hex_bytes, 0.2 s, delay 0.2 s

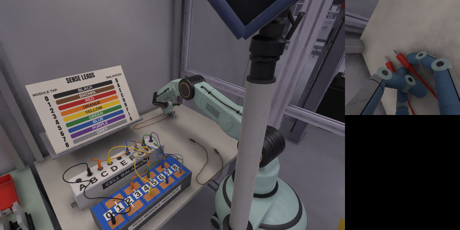R 20 724 1168, 36 72 59, -38 69 -61, 27, tips 0 28 102, 16 8 146, -15 8 146. Base. Camera 742, 2 54 84, 100 -3 0

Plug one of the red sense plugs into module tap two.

800800800800800800F868008008007C07C37B48597C079D800800800
